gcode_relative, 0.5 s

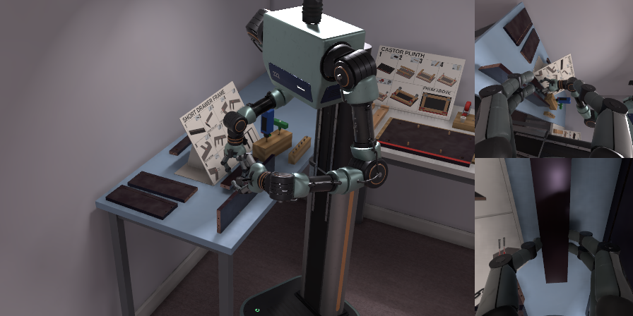R 173 -258 40, -1 -1 -100, -50 87 0, 35, tips 0 -25 145, 12 27 146, -12 27 146. L 364 70 291, 1 -96 -28, -25 -27 93, 62, tips 0 40 145, 12 -39 147, -12 -39 146. Base. Camera 1207 1403 1270, -46 -73 -51, -85 53 0

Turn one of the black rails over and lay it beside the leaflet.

T1 G91 G1 X0.3 Y0.0 Z-21.8 A-0.4 B0.7 C0.3 S20.1
T2 G91 G1 X0.0 Y0.0 Z0.0 A0.0 B0.0 C0.0 S61.8
